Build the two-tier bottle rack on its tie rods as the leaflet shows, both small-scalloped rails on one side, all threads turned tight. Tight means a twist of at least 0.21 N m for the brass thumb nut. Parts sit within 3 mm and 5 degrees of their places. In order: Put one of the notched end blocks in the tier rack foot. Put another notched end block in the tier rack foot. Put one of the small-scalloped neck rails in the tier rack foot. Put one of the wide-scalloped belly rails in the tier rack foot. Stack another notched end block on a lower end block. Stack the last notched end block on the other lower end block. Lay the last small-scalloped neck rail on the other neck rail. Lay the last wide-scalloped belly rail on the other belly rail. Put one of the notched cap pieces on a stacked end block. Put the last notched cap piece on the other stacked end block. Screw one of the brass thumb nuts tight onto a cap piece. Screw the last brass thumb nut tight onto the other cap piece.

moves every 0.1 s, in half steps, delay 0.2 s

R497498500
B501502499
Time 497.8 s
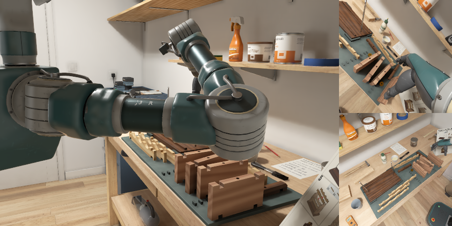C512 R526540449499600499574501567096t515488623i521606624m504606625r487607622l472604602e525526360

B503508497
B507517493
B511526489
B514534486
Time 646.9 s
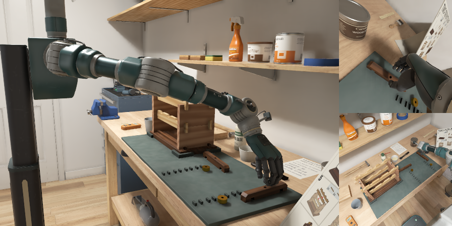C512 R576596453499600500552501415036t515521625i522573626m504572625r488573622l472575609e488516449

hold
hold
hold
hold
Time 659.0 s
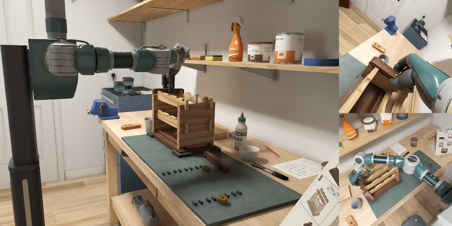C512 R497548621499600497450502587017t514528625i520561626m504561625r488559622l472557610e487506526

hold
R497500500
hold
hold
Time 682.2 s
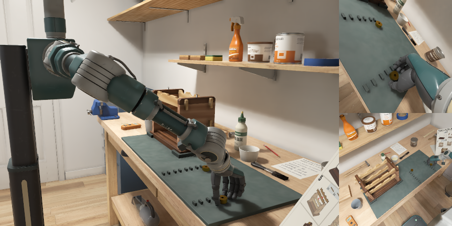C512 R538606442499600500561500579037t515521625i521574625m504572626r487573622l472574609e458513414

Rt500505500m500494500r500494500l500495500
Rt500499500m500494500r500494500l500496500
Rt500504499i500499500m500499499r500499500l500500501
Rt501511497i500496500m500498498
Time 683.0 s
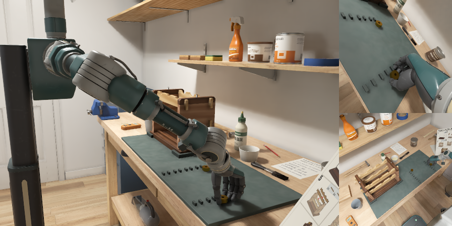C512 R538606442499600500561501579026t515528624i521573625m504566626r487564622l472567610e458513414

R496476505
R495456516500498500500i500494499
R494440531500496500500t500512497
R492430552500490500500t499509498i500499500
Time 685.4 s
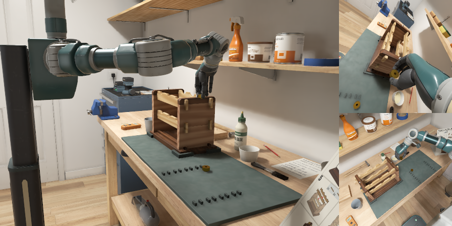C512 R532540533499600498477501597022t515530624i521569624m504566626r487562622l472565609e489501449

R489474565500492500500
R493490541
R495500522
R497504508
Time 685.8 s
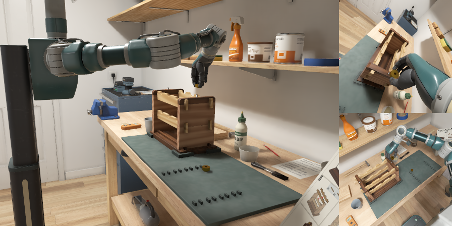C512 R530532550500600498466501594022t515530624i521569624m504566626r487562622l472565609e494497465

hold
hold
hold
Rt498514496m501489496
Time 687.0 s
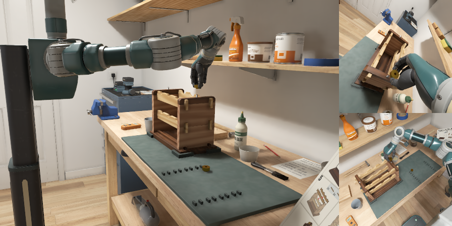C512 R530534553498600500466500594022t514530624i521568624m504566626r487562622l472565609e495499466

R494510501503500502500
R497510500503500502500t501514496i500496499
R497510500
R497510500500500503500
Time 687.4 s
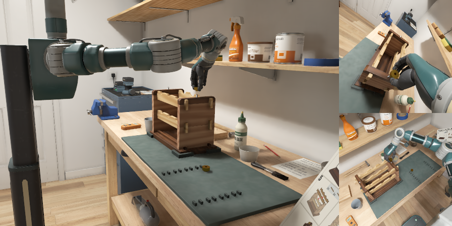C512 R530537553495600502466497594022t514530624i521568624m504566626r487562622l472565609e495500466

R494508501
R494508501
R496506502
R497506500
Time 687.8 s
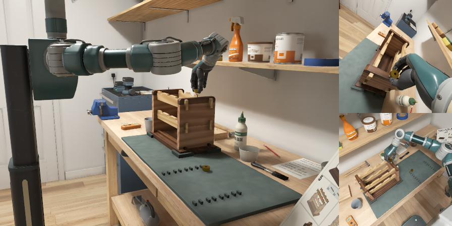C512 R529539553494600502466496594022t515530624i521568624m504566626r487562622l472565609e495502466

hold
R496502502
R496502502
R496504502
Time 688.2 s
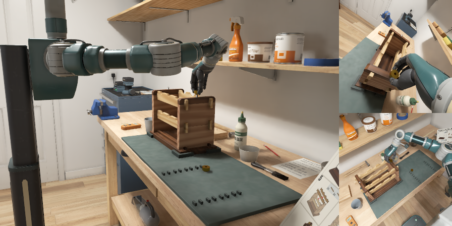C512 R530540553493600502466496594022t515530624i521568624m504566626r487562622l472565609e495503466

R497504500
R497504500
R497506500
R497508500
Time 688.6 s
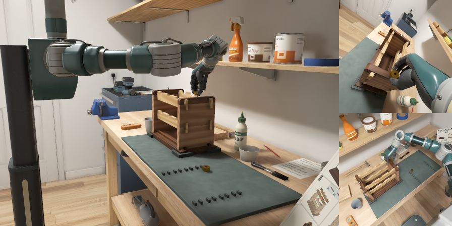C512 R529541553493600502466496594022t515530624i521568624m504566626r487562622l472565609e495503466

hold
R497502500
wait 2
R497502500500522500500e493492477
R496502502500546500500
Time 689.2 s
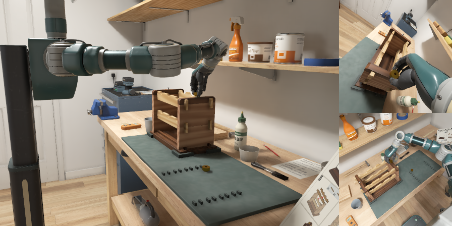C512 R529542553494600502466496594022t515530624i521568624m504566626r487562622l472565609e495504466

R496502499500558500500
R496502499500554500500
R496502502500534500500
hold
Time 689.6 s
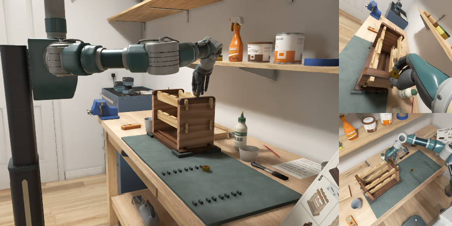C512 R529543553494600504492496600022t515530624i521568624m505566626r487562622l472565609e493502459

hold
hold
R492500504498486499500t500507498i500498500m500494498
R482498506497470495500t500501500i500500501m500499500
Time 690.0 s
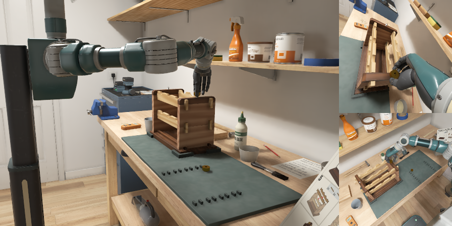C512 R529543553495600505507496600022t515529624i521568624m505566626r487562622l472565609e492501456

R461498507495462493500t500499500i500501500m500501500r500501500l500501500
R442498503494460495500t500499500i500502500m501502500r500502500l500502500e502500507
R450496476495460496500t501499500i500503500m500502500r500503500l500503500e498496493
R483498454495464496500t500495500i500504500m500505500r500506500l500506500
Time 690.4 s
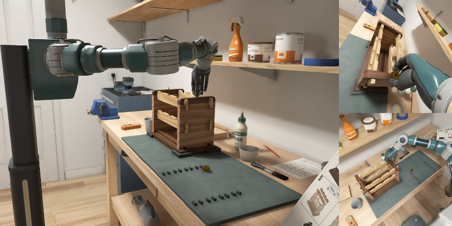C512 R527543553497600502490498600026t514527625i521568625m504567626r487563622l472565609e493502458

R523500467497478498500r500506500l500507500
R554500496t500497500i500501500r500504499
R569502519500500500500i500498500
R566502526i500497500r500494498l500501500
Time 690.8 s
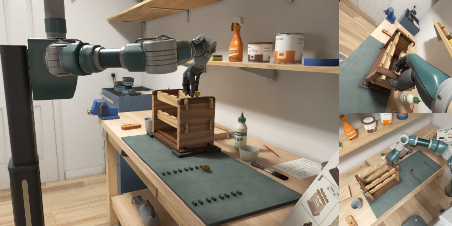C512 R522542548500600499466501594033t514524624i521572625m504571626r488575623l472571609e492502457

R531502535m499493498
R490502538498502499500i499492499r500499500
R443498514i499495500e496496482
R416496480i500500501e486490440
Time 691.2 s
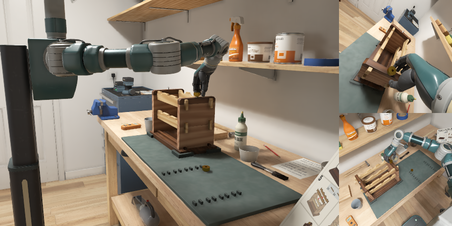C512 R533543553499600499465501594035t514522624i522573625m504572626r488573621l472574609e495502468

R435496454e482496432
R474500449t502502500i500502500
R523500475
R552502505r500499500
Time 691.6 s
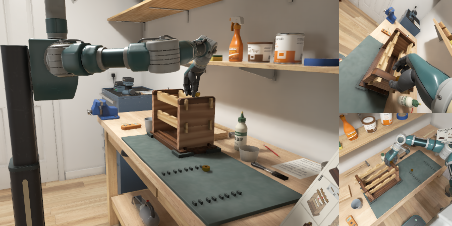C512 R521543550500600499466501594034t514522624i521570626m504571625r487572621l472574609e493501459

R570502524
R566502526r500491499
R532502533r500497500
R489500537e506494528
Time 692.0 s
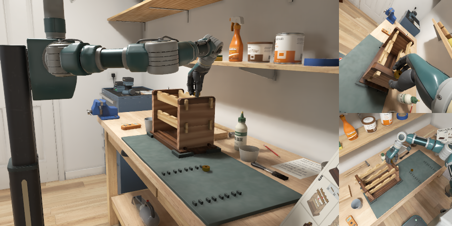C512 R528542550499600499465501594037t515522625i521571625m505577626r487574622l472574609e494502463

R440498514i500496500r500501500e495492478
R416496480i500499500
R436496455
R477498451i500501500
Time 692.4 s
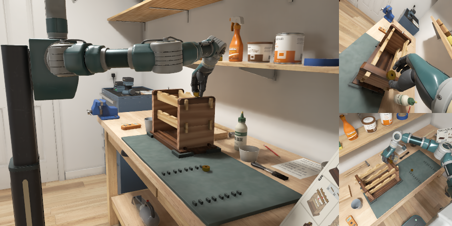C512 R529543555499600498466501594036t513520625i521571625m504571625r487571622l472574609e495501467

R523502475
R552502505
R568502523r499494499
R566502526r499491499e514494557
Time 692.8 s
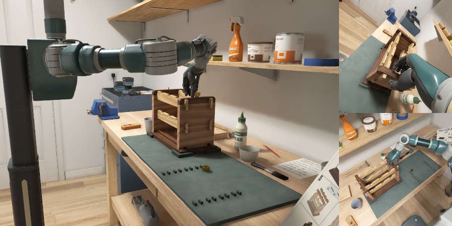C512 R522542547500600499465501594034t515522625i521571625m504571625r488577622l472574609e492502457

R532502533r500497500
R490500538r500500501
R440500514i499496500r500501500
R416496480i500499500
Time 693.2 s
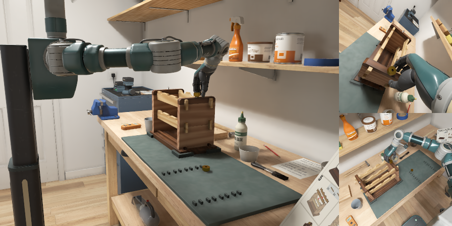C512 R533543553499600499465501594035t515522625i522574626m504572625r487571621l472574609e495501468

R435496454
R476498450e486500453
R521500476e498500493
R553502506e511500534
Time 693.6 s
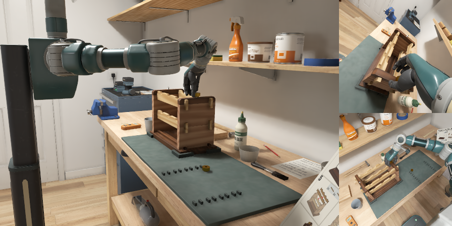C512 R521543550500600499466501594034t515522625i521571626m504571625r487571621l472574609e493502459

R570502522e515500552
R567502525r500492499e514498557
R532502533
R489502540r500499500
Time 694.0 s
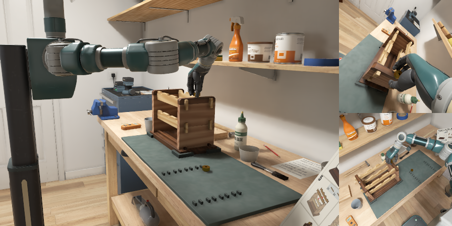C512 R528543550499600499465501594037t515522625i521571626m505577626r487573622l472574609e494502463

R442498515i499496499r500501500
R416496480i500499500
R435496454e482500432
R476498450i500501500e486498453
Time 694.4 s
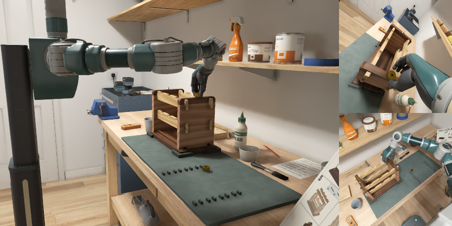C512 R529543555499600498466501594037t513520625i521571625m504571625r488571621l472574609e495502467

R523500475
R552502505
R568502523r499494499
R566502526r499491499
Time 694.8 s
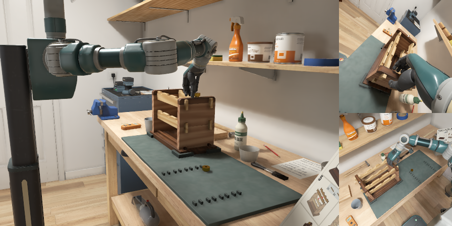C512 R522543547499600499465501594034t515522625i521571625m504571625r488577622l472574609e492502457

R532502533r500497500
R490500538i499494500r500500501e505494527
R442498515r500501500e496494482
R416496480i500499500e486494440
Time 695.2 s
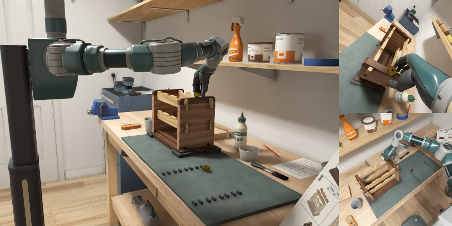C512 R533543553499600499465501594036t515522625i521574625m504572625r487571621l472574609e495502468

R435498454e482502432
R476496450i500501500
R521500476
R552502505
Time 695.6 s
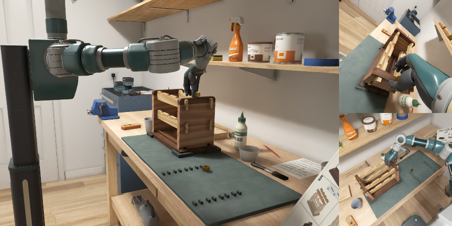C512 R521543550500600499466501594034t515522625i521571625m504571625r487571621l472574609e493501459

R570502522
R567502525r500492499
R532502533r500497500
R489502540i499494499r500499500e505494527
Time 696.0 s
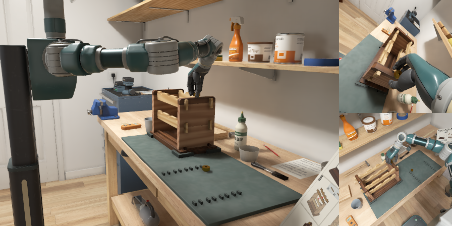C512 R528543550499600499465501594037t515522625i521572626m505577626r487574622l472574609e494502463

R442498515r500501500e496494482
R416496480e486494440
R435498454
R476496450
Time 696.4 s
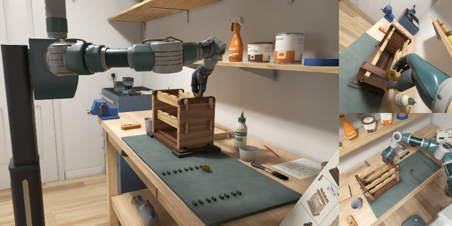C512 R529543555499600498466501594037t513520625i521571625m504571625r488571621l472574609e495501467

R523500475
R552502505
R568502523r499494499
R567502525r499491499
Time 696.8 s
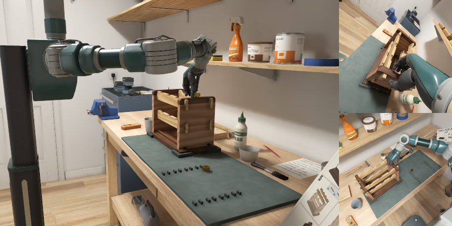C512 R522543547499600499465501594034t515522625i521571625m504571625r488577622l472574609e492502457

R537502524r500497500
R503502522r500500501
R473498512i500495500r500501500e500494497
R463496499i500498500r500501500e495494478
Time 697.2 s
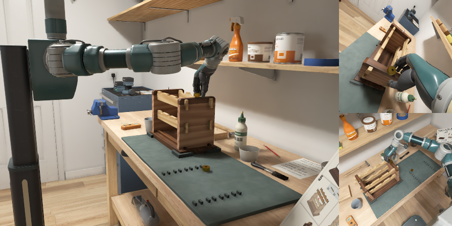C512 R534543553499600499465501594036t515522625i521575626m504572625r487571621l472574609e495502468

R474498495i500501500
R488500499i500501500
R498500503
hold
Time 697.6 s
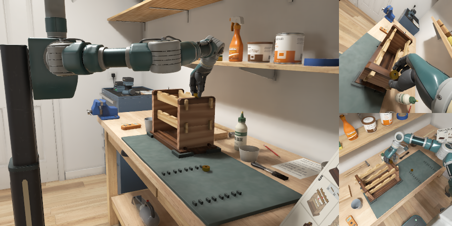C512 R529543553500600499466501594034t515522625i521570625m504571625r487572622l472574609e495501465

hold
hold
hold
hold
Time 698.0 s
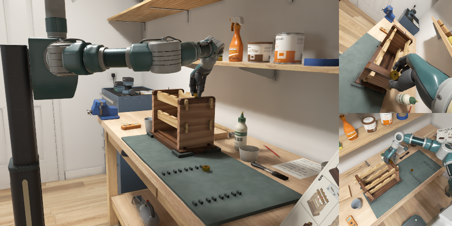C512 R529543553499600499466501594034t515522625i521571625m504571625r487572622l472574609e495501465

R468498498
R442496493
R451496472
R482496458
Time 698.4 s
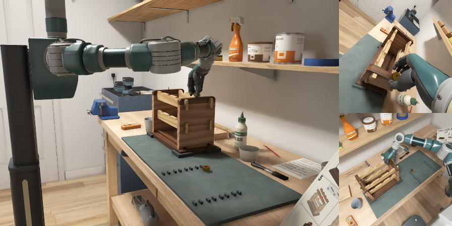C512 R525543553499600498466501594034t515522625i521571625m504571625r487572622l472574609e494501464

R523500475
R550502504e511496534
R567502522r500494499
R566502526r500491498
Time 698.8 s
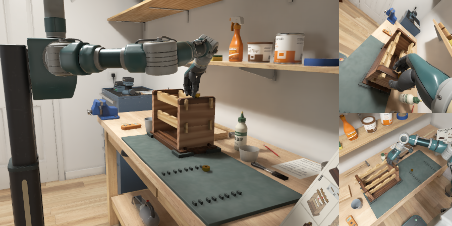C512 R523543547499600499465501594034t515522625i521571625m504571625r488579623l472574609e492502457

R534502534m499493499r500496499
R490500538i499494499r499500500
R442498515r500501501
R415496482e486494440
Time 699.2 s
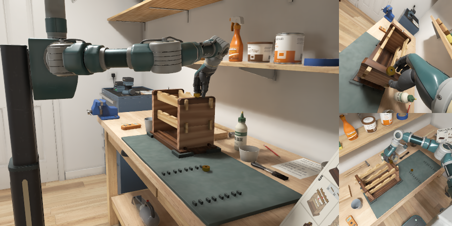C512 R533543554499600499466501594035t515522625i521573626m504571625r488570621l472574609e495502468

R433496455
R476496450
R523502475i500501500m500501500
R552502505
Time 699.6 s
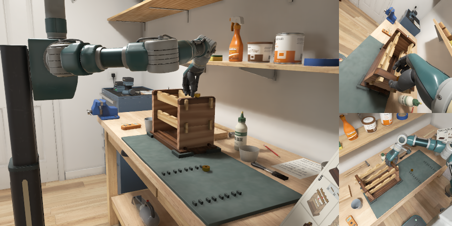C512 R521543549500600499466501594034t515522625i521571625m504571625r488572622l472574609e493501459

R570502522r499495499
R567502525r499491498
R539502525m499493499r500497499
R503500525i498493500
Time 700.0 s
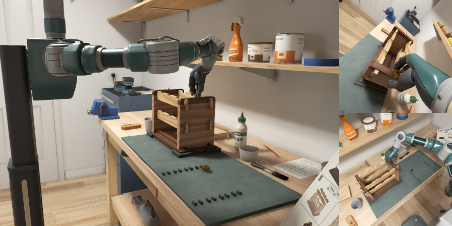C512 R530543551499600499464501593039t515522625i522575626m505577626r488573622l472574609e494502463

R473498512i499494500m500499500r500501500e500492497
R463496499i500498500
R472496493
Ri500501500
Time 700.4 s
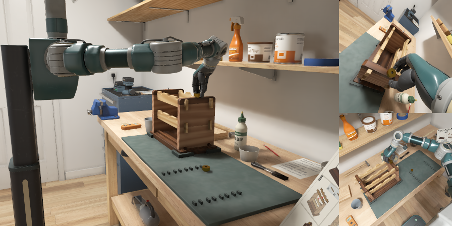C512 R531543553499600498466501594033t515522625i521570626m504571625r488571621l472574609e495502468

hold
hold
hold
hold
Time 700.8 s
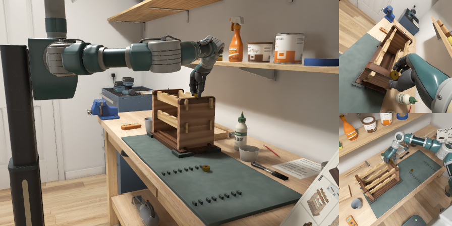C512 R529543553499600499466501594034t515522625i521571626m504571625r488572621l472574609e495501465

hold
hold
Rt500503500i500496500m500497500r500498500l500497500
R498500503t500509500i500491500m500491500r500493500l500491500
Rt500513500i500487500m500488500r500489500l500488500
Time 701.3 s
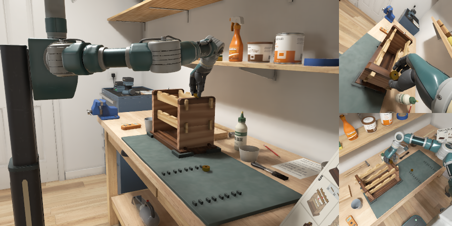C512 R529543553499600499466501594034t515522625i521571626m504571625r488572621l472574609e495501465

Rt500505500i500498500m500497500r500493500l500494500
Rt501518494i500492497m500498498
Rt504535484i499484492m500494495
Rt506544476i499476489m501489494
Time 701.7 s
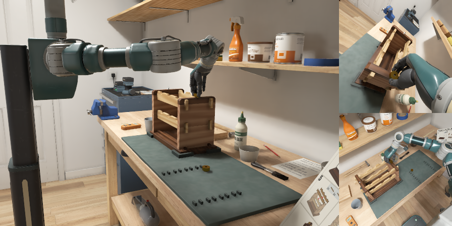C512 R529543553499600499466501594023t515526626i521565627m504565627r488562621l472563609e495501466

Rt505541478m501488495
Rt505541478i498472489m501485494r500497500l500497500
hold
R493498505500502500500i494474489
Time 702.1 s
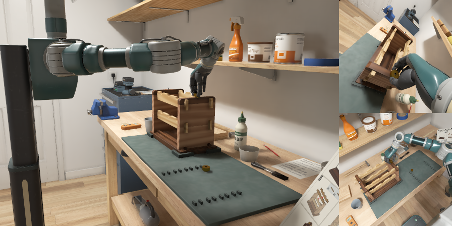C512 R529543553499600499466501594020t516531624i522566625m504566625r488562621l472564609e495501465

R495496506500514500500i490482492m501483493
R498496506500528500500
R500500503500494500500
Rt511541478m502481493
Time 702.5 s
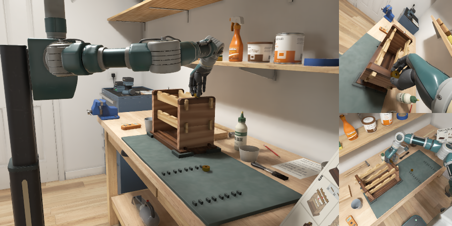C512 R528543552499600498469501595018t512531623i523561625m502568625r488559621l472561609e494501464

hold
hold
hold
Rt510540478i496478490m503481492
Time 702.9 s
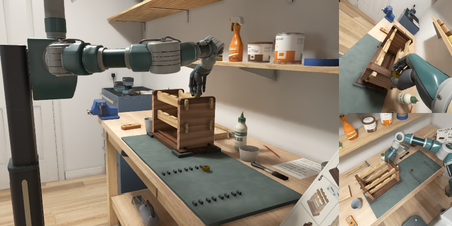C512 R528543552498600498467501594018t513532623i524561625m501568626r488559621l472561609e495502465

R496500502500500500500
R499500502
Rt505537480i501479491m503481492r500499500
Rt497519489i503480492m502487496r501495498l500497500
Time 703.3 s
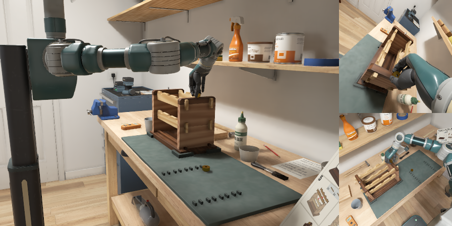C512 R527543553498600498466501594000t523546619i518558624m502565625r487559621l472561609e495502465

Rt495515491
Ri503480492m501488496r500496499l500497500
Rt495512492i503479491m501487495l500497500
Rt497512492
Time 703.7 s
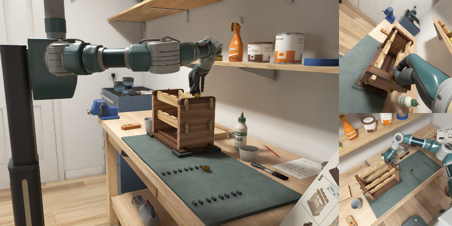C512 R527544554498600498465501594000t526560613i516556623m504560625r488555619l472558609e495502465

Rt496506496i501482493m500490495r500502500l500501500
Rt492487505i499499500m500500498r500511502l499509501
Rt489464509i500515502m500511499r500518502l500518500
Rt490461509i502519503m500511500r500513501l501517500
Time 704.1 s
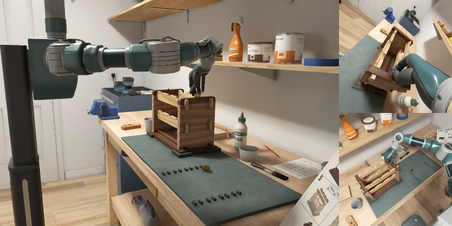C512 R527543554498600498465501594000t526559613i516556624m504560625r488555620l472557609e495502465

Rt489464507i501519501m500512500r500512500l501511499
Rt489472504i502508500l501506499
Rt497492501i502501499
Rt500501500m500499500l500501500
